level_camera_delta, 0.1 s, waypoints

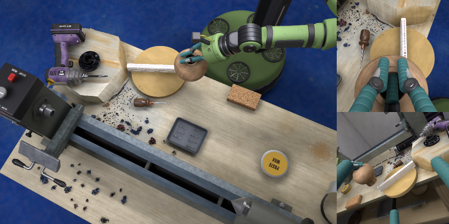R -99 868 863, -34 7 -94, -94 1 35, 102. L -6 937 482, -80 60 6, -24 -40 88, 14. Camera 1991, -6 95 31, 100 6 0

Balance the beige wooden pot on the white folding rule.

R500500500500500500500 L410502532500500500486
